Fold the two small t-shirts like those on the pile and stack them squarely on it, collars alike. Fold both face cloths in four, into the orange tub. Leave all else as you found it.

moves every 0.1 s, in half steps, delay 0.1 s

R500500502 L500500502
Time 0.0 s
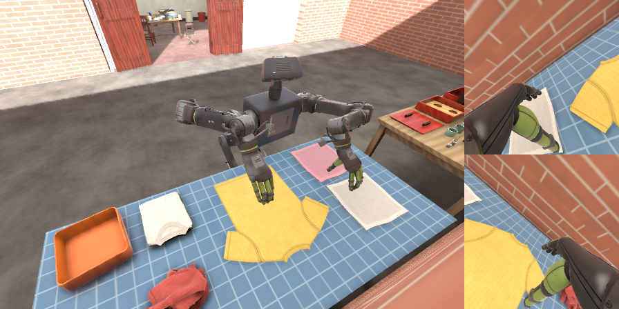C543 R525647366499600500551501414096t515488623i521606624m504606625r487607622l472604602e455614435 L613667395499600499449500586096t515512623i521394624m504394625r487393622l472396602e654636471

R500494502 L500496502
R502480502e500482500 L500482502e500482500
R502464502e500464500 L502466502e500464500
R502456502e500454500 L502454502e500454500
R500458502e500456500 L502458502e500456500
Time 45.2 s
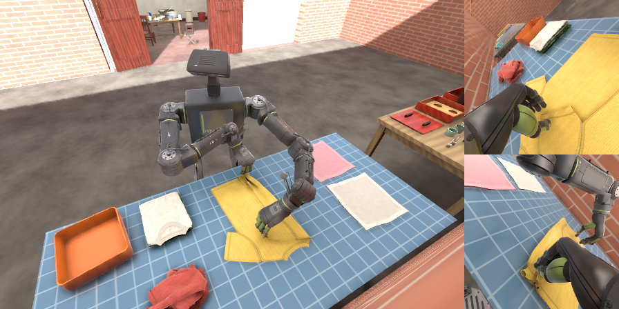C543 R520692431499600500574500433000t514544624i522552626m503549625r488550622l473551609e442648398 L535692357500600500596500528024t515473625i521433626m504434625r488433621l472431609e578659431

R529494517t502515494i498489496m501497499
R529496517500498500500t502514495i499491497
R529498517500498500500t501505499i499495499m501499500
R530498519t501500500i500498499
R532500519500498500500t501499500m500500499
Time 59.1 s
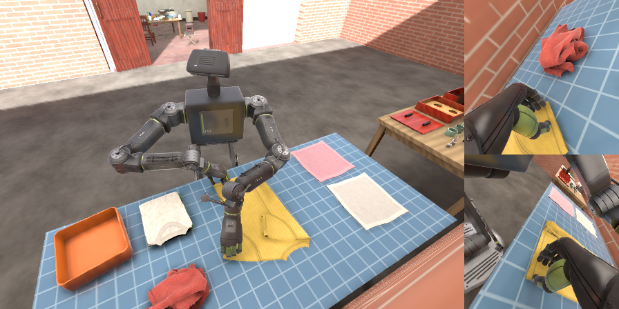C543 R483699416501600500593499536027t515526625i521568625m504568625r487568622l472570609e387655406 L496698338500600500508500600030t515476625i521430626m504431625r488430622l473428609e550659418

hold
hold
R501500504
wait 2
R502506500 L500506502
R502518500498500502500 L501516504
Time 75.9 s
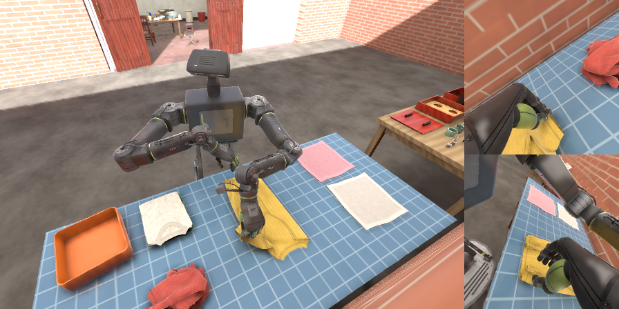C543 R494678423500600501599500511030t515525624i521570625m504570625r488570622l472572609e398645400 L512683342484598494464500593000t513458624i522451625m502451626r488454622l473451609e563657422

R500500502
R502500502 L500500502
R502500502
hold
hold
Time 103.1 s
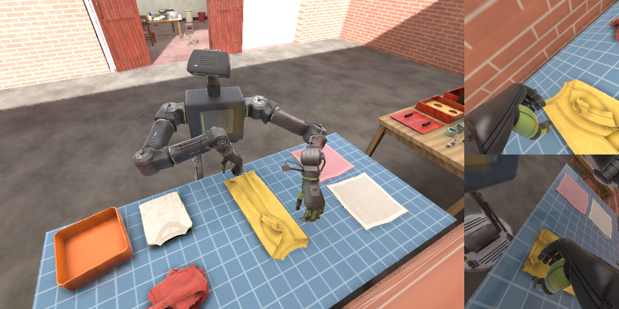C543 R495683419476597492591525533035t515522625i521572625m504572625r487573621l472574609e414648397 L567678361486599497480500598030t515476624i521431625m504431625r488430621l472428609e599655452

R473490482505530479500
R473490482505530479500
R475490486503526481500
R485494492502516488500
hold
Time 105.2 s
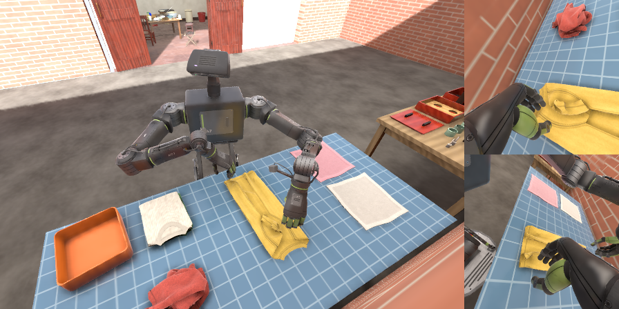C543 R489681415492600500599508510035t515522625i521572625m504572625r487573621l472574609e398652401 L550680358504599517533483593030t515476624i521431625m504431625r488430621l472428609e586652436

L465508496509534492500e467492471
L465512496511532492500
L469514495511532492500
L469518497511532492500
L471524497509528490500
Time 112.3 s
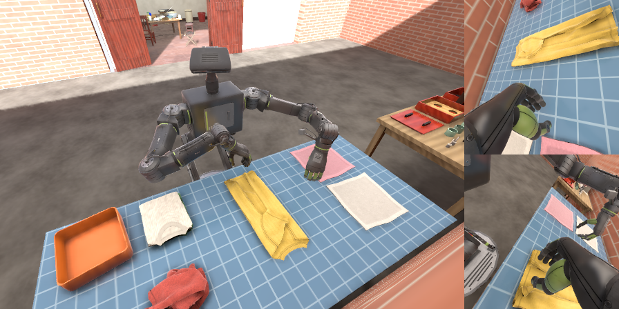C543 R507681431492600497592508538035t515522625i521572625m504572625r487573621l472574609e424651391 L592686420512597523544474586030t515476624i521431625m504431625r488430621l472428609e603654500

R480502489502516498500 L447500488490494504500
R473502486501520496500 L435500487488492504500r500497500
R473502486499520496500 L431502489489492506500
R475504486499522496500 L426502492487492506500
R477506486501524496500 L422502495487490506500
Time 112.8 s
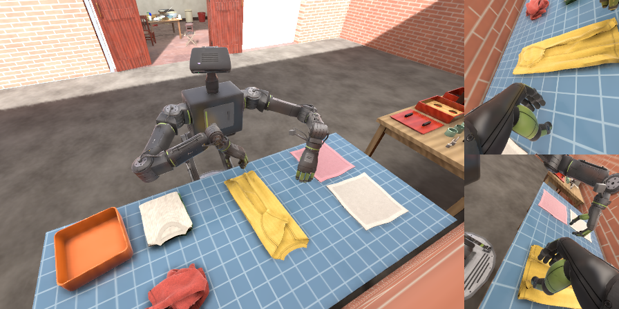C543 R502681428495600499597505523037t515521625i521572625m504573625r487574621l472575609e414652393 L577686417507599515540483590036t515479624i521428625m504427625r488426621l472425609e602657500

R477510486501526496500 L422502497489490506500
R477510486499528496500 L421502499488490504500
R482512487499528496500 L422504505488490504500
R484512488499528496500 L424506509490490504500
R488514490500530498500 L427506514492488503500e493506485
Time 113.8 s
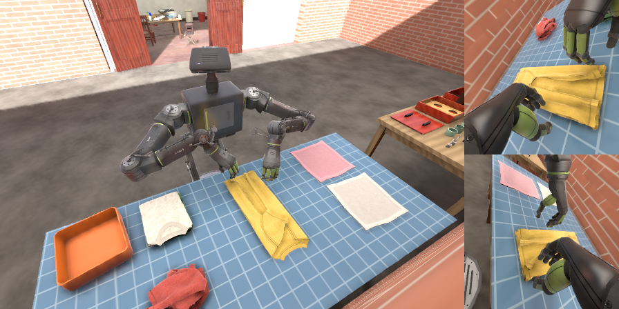C543 R495688421500600500596500471037t515521625i521572625m504573625r487574621l472575609e404656396 L538688421500600500521500598037t515479624i521428625m504427625r488426621l472425609e598664492

R505530493500524500500 L454524530500490500500
R507536493500522500500 L459530531500490500500
R509536494500520500500 L463532533500492502500
R509534494500518500500 L468530530500494502500
R506522497498510500500 L481520519
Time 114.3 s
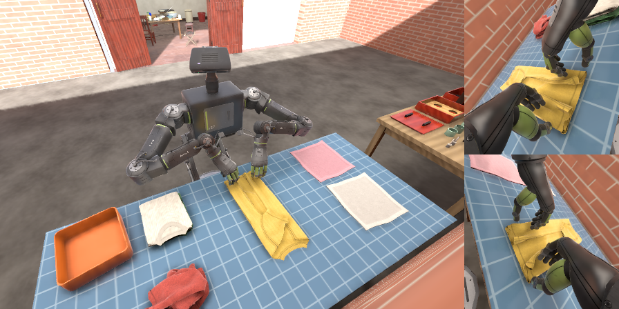C543 R497696419500600500587500451037t515521625i521572625m504573625r487574621l472575609e409662396 L526695429500600500513501599037t515479624i521428625m504427625r488426621l472425609e594670488

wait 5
L500502500
hold
hold
hold
R500508500 L500510500
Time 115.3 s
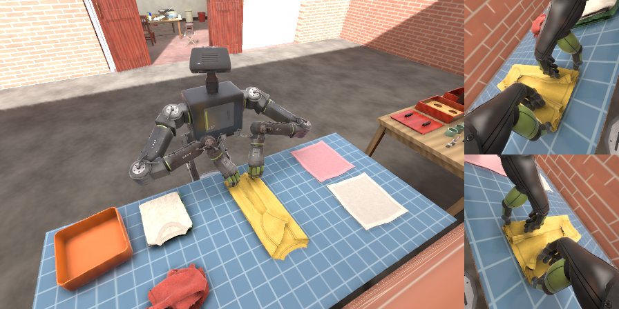C543 R498698419500600499586500449037t515521625i521572625m504573625r487574621l472575609e409663396 L525697430500600500512500599037t515479624i521428625m504427625r488426621l472425609e594671488

R502520500 L500522498
R502528500502500500500 L500530498500498498500
R502530500 L498530498
R500524498 L498526498
R500516500 L500516500
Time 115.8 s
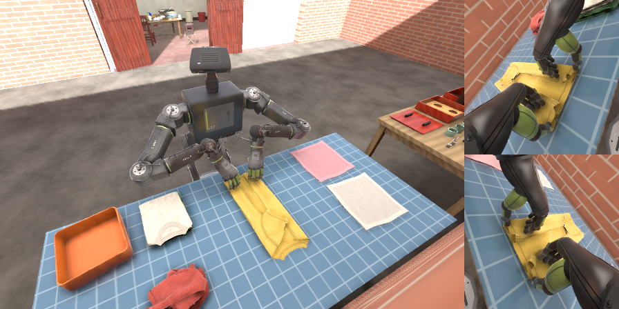C543 R498703418500600500586500449037t515521625i521572625m504573625r487574621l472575609e408666397 L525702430500600499511501599037t515480624i521428625m504427625r488426621l472425609e593674490

R498512500 L500514502502500500500m500500501
Ri500501501 L500512500i501498500
R498510500 L500510500
R500508500i500502501m500500501 L500508502i501498501m500499501
Li500498501
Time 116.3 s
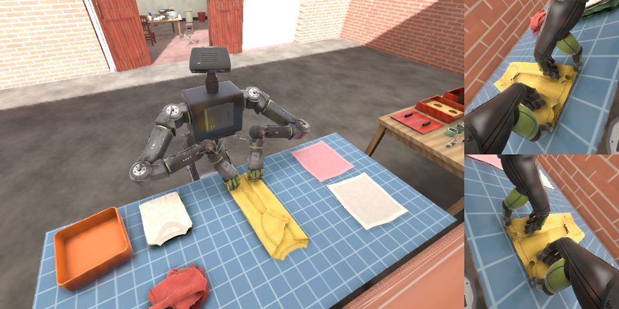C543 R498703418501600500586499449036t515521625i521572626m504573625r487574621l472575609e408666397 L525702430501600500511500599037t515479624i521427625m504427625r488427621l472425609e593674489

hold
R498508500t500500499 Lm499499501
Ri500503500 L500508500
hold
R500508500t500504500i500495500m500495500r500496500l500495500 Lt500495500i500505500m500505500r500505500l500505500
R502508498i500495500 L502508498
R501508496i500495500m500495500r500496500l500495500 L501508496i500505500m500506500r500505500l500505500
R499508496t500503501i500494500m500495500r500496500l500495500 L501508496t500496500i500505500m500505500r500505500l500505500
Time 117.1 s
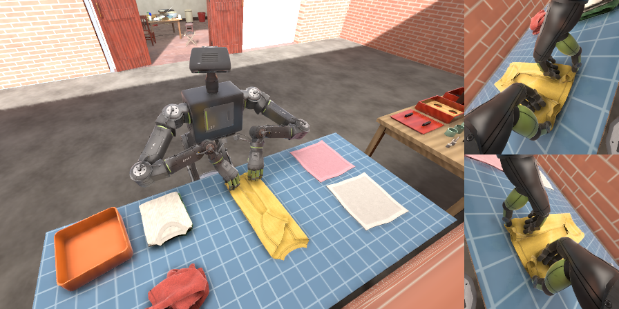C543 R499703418501600500586499449029t515524624i521568625m504568625r487570621l472570609e408667397 L525702429500600499511501599029t515476624i521432625m504432625r488431621l473429609e593674489

R499508496t500503500m500495500r500496500l500495500 L503508495t500496500i500505500m500505500r500505500l500505500
R501508496t500504500i500495500m500495500r500496500l500495500 Lt500496500i500505500m500505500r500505500l500505500
R501508496t500505500i500494500m500495500r500496500l500494500 L504508497t500495500i500506500m500505500r500505500l500505500
R501508496i500494500m500495500r500496500l500494500 L503508495t500495500i500506500m500505500r500505500l500505500
R499508496t500505500i500494500m500495500r500496500l500494500 L503506495t500494500i500506500m500505500r500505500l500505500
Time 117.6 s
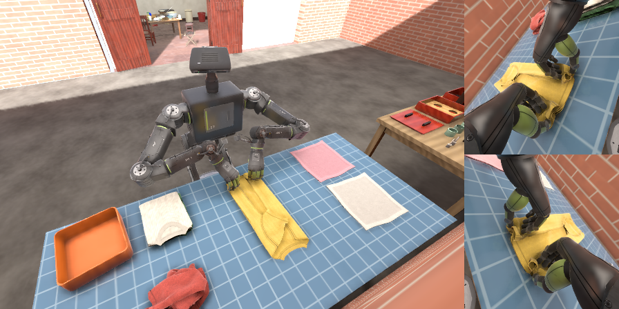C543 R499703417501600500586499449017t515528625i521560626m504561625r487563621l472562609e408666397 L525702428500600500511500599018t515472625i521439626m504440625r488439621l472437609e593674489

R499508496t500505500i500493500m500495500r500496500l501494500 L503508495t500494500i500506500m500505500r500505500l500505500
R499508496t500506500i500493499m500495500r500496500l501494500 L503508495t500494500i500507500m500505500r500505500l500505500
R501508496t500506500i500492499m500495500r500496500l500494500 L503508495t500493500i500507500m500505500r500505500l500505500
R501508496t499506500i500492499m500495500r500496500l500494500 L505508495t500492500i500508499m500506500r500505500l500505500
R501508496t499507500m500495500r500496500l500495500 Lt500495499i500508498m500506500r500505500l500505500
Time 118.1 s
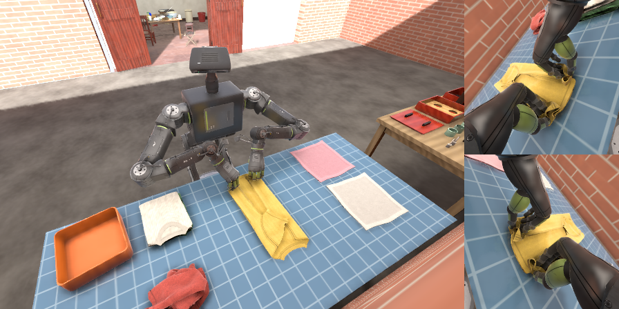C543 R500703416501600500586499449005t516533625i522553626m504554626r487557621l472552610e409666397 L525702427500600500511500599005t515467626i522447626m504447626r488447622l472445609e593674488

R499508496i499494498m500494500r500496500 L504508497t500497498m500506499r500505500l500505500
R499508496t500504499m500494500r500496500 Lt500488497i499505498m501503499r500505500l500504500
Rt500513496i499494498m500497498r500492500 Lt501476492i498510496m501504497l500503500
R498508498t501526491i499489495m501495496 L502506500t503466486i498515493m501506496
Rt503537485i498484493m501492495 Lt504465484i498518492m500508496
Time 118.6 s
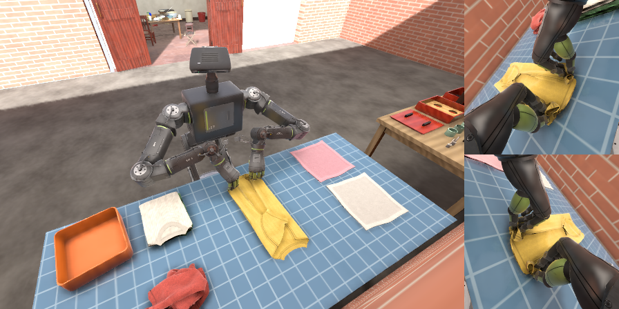C543 R500703415500600500586500449001t516533626i522549625m504551625r487549622l472549610e409666397 L526702426500600500511500599000t515463625i520450626m504450625r488453622l472451609e593674488

Rt504539482i497482491m501491495 Lm500508496
Rt503538483
Ri497481491 Li499519491
Lm502507496
hold
Lt504466484
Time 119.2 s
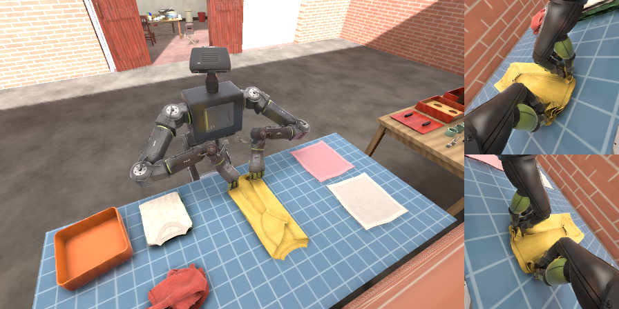C543 R500703415500600500586500449000t516536626i522550626m504552626r487548622l472549610e409666397 L526702426500600500511500599000t515463625i521449626m504451625r488453622l472451609e593674488

hold
R500504498 L502504498
R505494491 L505494491502500500500
R509482482503502504500 L509482482504500499500
R513474480 L512474478504500499500
R512470478503500504500 L514470475504500499500
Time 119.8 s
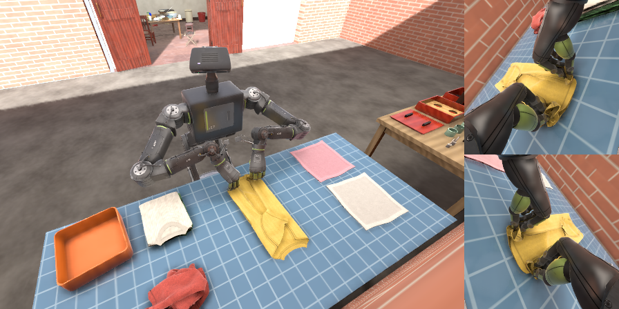C543 R501700412499600501586502448000t516536626i522551626m504552626r487547622l472549610e411664396 L527699424501600502511498599000t515462625i521449626m504450625r488453622l472451609e593671486

R512468476 L514470475504502499500
R514468473501500504500 L514468473504502499500
R516468473501500506500 L513468471504500499500
R517466471503500506500 L515468469504500499500
R517466469503500504500 L517468467506500499500
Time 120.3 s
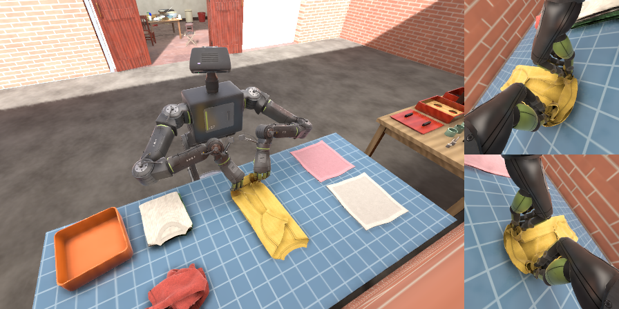C543 R505692405495600503586506449000t516536626i522551626m504552626r487547621l472549610e416658393 L531691416501600506512494599000t515462625i521449626m504450625r488453622l472451609e592665480

R519466468503500504500 L519466466506500499500
R519466466503500506500 L518466464506500499500
R518462463503500506500 L520464462506500499500
R520460460503500506500 L522460460506498499500
R522458460505500507500 L521458458508498499500
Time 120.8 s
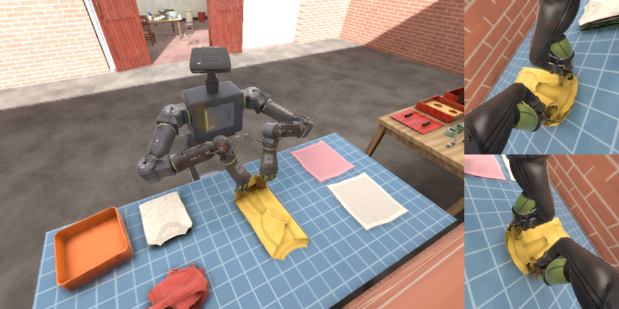C543 R510682395490599506585512449000t516536626i522550626m504552626r487547621l472549610e423651391 L537681407501599512512488599000t515462625i521449626m504450625r488453622l472451609e590658473

R524460460505500507500 L523460458508500499500
R523462458503500506500 L523462456508500499500
R523468458503500506500 L523468456506500499500
R523472456503500506500e536470500 L523474456504500497500
R523482456 L523484456504500497500
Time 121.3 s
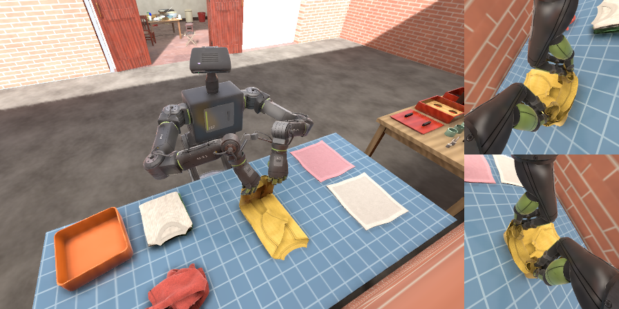C543 R517672384483598511584520450000t516536626i522550626m504552626r487547621l472549610e433643391 L543670395502598519512480597000t515462625i521449626m504450625r488453622l472451609e584650465

R521494456 L523494458
R521508458 L523508458
R523518458 L523518458
R523530458 L523528458
R523536458 L523534458
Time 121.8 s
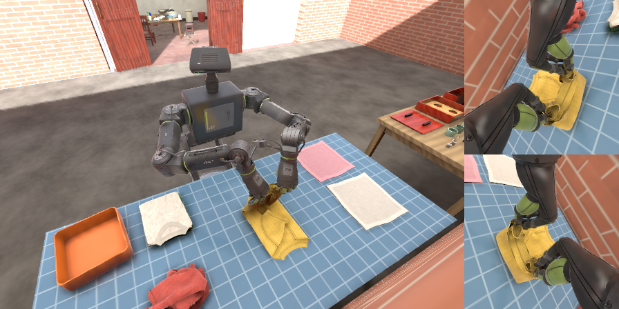C543 R523672371482598511584521450000t516536626i522550626m504552626r487547621l472549610e441643392 L550671382503598521512479597000t515462625i521449626m504450625r488453622l472451609e579648459

R521538458 L522538460
R520536460 L522538460
R520534462 L520536462
R518532464 L519534466
R517532467 L517532469
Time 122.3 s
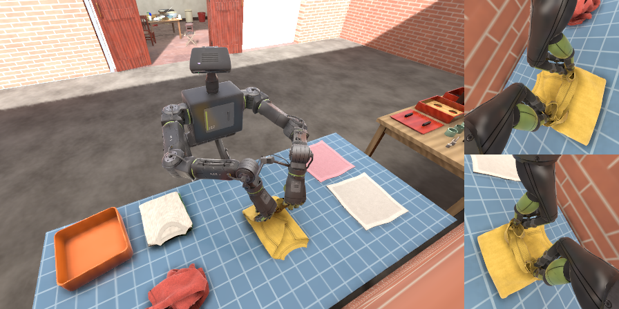C543 R530682360482598511584521450000t516536626i522550626m504552626r487547621l472549610e450646394 L556681371502598521512479597000t515462625i521449626m504450625r488453622l472451609e573650455

R515532469497500496500 L517530469496500499500
R515530471 L515530471494500499500
R514530473497500496500 L514530473494500501500
R514528475495500495500 L514528475494500501500
R510528476495500495500 L512528478494500499500
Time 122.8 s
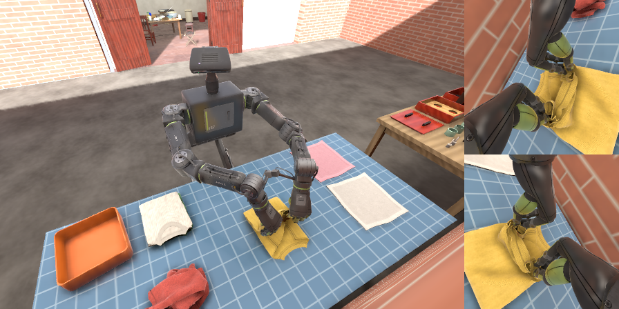C543 R534691351485598510584518449000t516536626i522550626m504552626r487547621l472549610e457649396 L560689363502598518512482598000t515462625i521449626m504450625r488453622l472451609e567651451

R511526478495500495500 L511526480494500499500
R509524482 L509524482494500501500
R505516491 L505514491
hold
hold
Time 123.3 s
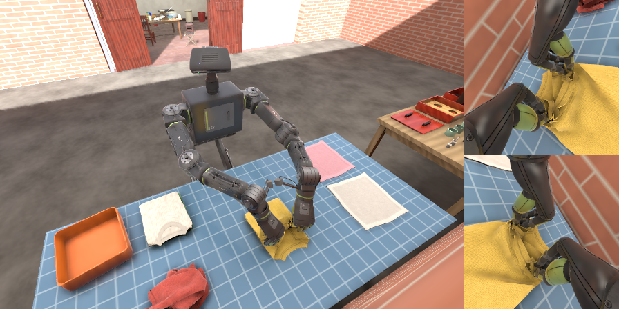C543 R537696346488599507585514449000t516536626i522551626m504552626r487547621l472549610e461650398 L563695358502599514512486598000t515462625i521449626m504450625r488453622l472451609e564652449

hold
L500502500
hold
R500498502500500498500 L502498498496500501500
R500498502497500494500 L505498493492500501500
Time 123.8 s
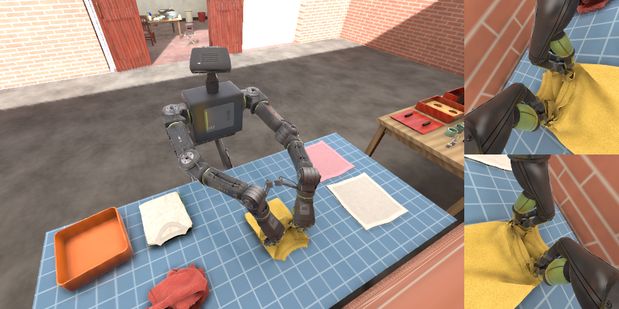C543 R536696347488599507585514449000t516536626i522551626m504552626r487547621l472549610e460650398 L563695358502599514512486598000t515462625i521449626m504450625r488453622l472451609e564652449

R502498502497500492500 L508500488490500502500
R502498500497498492500 L508500487488500502500
L505500491
R500498502 L504500497496500499500
hold
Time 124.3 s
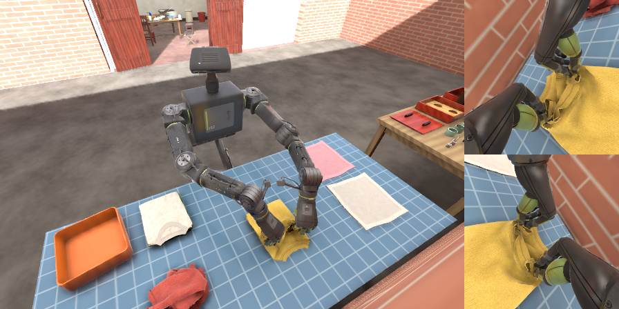C543 R537696346492600505586509449000t516536626i522551626m504552626r487547621l472549610e457652397 L565695354500600506512494599000t515462625i521449626m504450625r488453622l472451609e565653450

hold
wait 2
L498500502
L496500503
hold
hold
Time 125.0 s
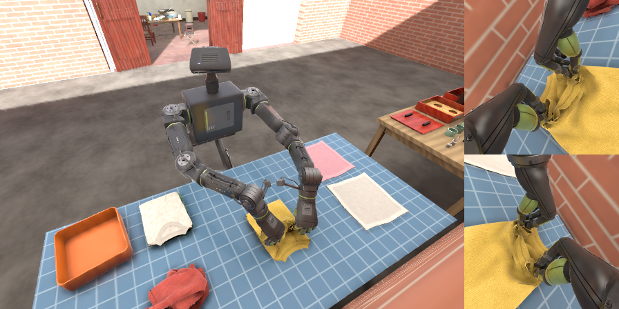C543 R537695346492600505586509450000t516536626i522551626m504552626r487547621l472549610e457652397 L565695354501600505512494599000t515462625i521449626m504450625r488453622l472451609e565654450

R498500502
R498498500497500496500t503531486i497484493m500493496r500503501l499502500 L501500504498500500500t503472487i498515493m500505497r499497500l499497500
R496498499497502494500t501512495i498500499m500505499r500507500l498511501 L503498504t501491495i499499499m500493499r499490501l498489501
R494498499497502494500t500492498i499515500m500513499r499518501l499523501 L505496503496500503500t500510499i500485500m500483501r499480501l499477501
R496498499497500496500t500484499i501519500m500517500r500519500l500519500 L504494501t500517500i500481500m500479501r500479500l500482500
R496496499495500497500t500481500i500518499m500514500r501513500l501510499e485496494 L505496503496500501500t500520501i500482499m500484500
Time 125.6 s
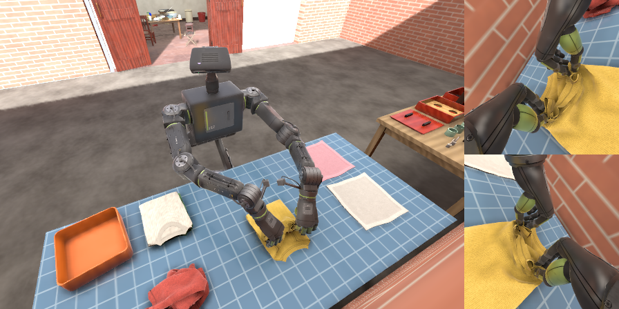C543 R537695346496600503586505449009t516535624i521559626m504560625r487559622l470565611e454653396 L565694355500600503512497599009t515464623i521441626m504439625r486439623l471435611e567654451

R496496499495500495500t499489500i500510499m500509500r501509499l502506499 L505496503496500501500t500511501i500491500m500493500r501492499l501494499e513496508
R494496499497500494500t500497500 L505498503496500501500t500503501i500497500e514496510
R494496499497500494500i501500500m500501500r500504500 L505494503496500501500e509502507
R491486497497500494500i500499500 L507488507494500501500t500499500
R489478496497500492500 L510480511492500501500
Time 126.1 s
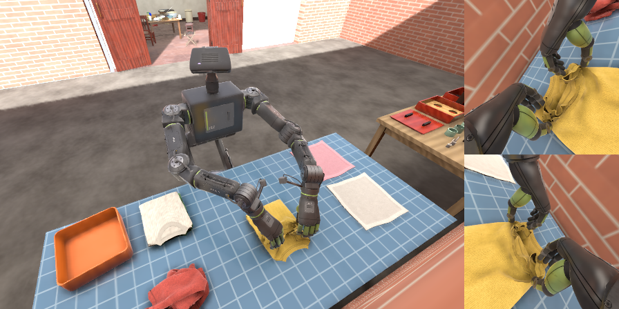C543 R536693345500600500586499449036t515521624i521572625m504572625r488572621l473574610e449653394 L567693355499600500512500599036t515479625i521428626m504428626r487427622l472426609e571655454

R485472494495500493500 L512476512492500501500
R485474496495500495500 L512476510494500501500
R485472496497500494500 L512474510492500501500
R485474496497502494500 L512474514492500501500
R482476499497504496500 L518478525
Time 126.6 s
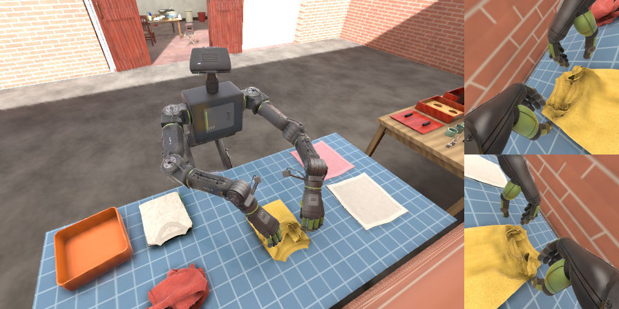C543 R532686343506600496585492449035t515521624i521572625m504572625r488572622l473574610e442652393 L570686357499600492512508599035t515478625i521428626m504428626r488427621l472426609e577655459

R479478506500506498500 L522480535
R475480506500510500500 L525482538
R475480506500510500500 L525482538
R475480506500508500500 L525480538
R475480506500508500500 L525480540
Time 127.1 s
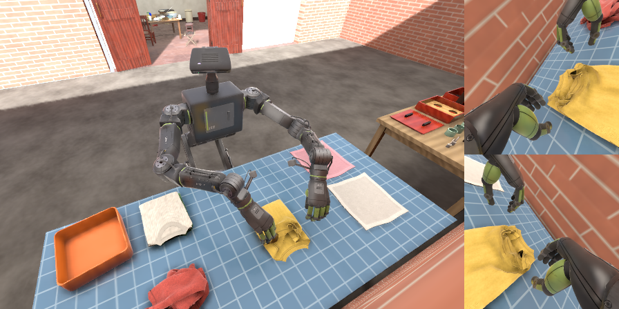C543 R527680344507600495581491443035t515521624i521572625m504572625r488572622l473574610e435650392 L577680366499600491512509599035t515478625i521428626m504428626r488427621l472426609e586656467

R477480506500510500500 L525480540
R477482506500510500500 L524482536
R485490505 L514490522
L504498510
hold
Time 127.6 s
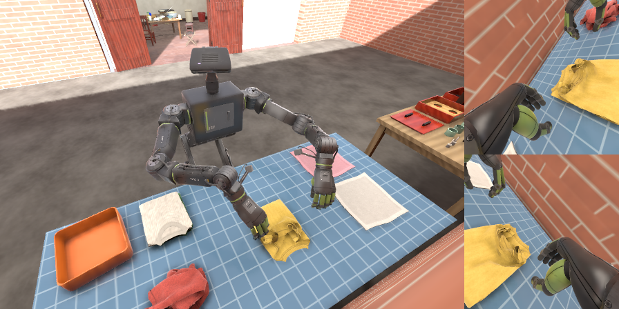C543 R521676345507600494577491437035t515521624i521572625m504572625r488572622l473574610e431649391 L582676374499600491512509599035t515478625i521428626m504428626r488427621l472426609e590656473

L500500500
hold
R501500504500502500500t500494500i500507500m500507500r500507500l500507500 L501500504
R508500511500510502500t500482500i500519500m500517500r500517500l500515499 L506500513e510494512
R517502519502518502500t500476501i500523501m500525501r500519501l500521496 L514500524502500500500
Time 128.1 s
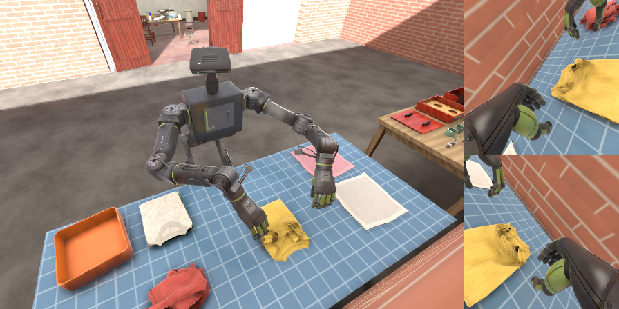C543 R522676345507600494576491436042t515518624i521576625m504576625r488576622l473579610e432649391 L582676375499600492512508599035t515478625i521428626m504428626r488427621l472426609e591655474

R523502527502522502500t500480500m500520500r500516500 L519498531504500499500
R521504529503526504500i500510500r500512499 L518500534506500499500
R523506529503528504500t500496499 L516500536506500499500
R523508529505530503500l500501500 L517500540504500499500
R525510530505532503500t500499500e537488506 L515500542504500499500
